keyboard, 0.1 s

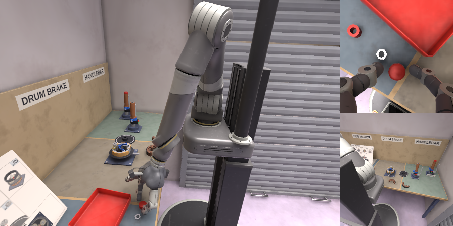R -86 598 525, -31 94 -15, -45 0 89, 45, tips 0 -35 176, 30 125 157, 0 33 178, -30 124 157. Base. Camera 636, 1 38 93, 100 -4 0

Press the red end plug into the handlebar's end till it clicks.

> d1 f2 w2
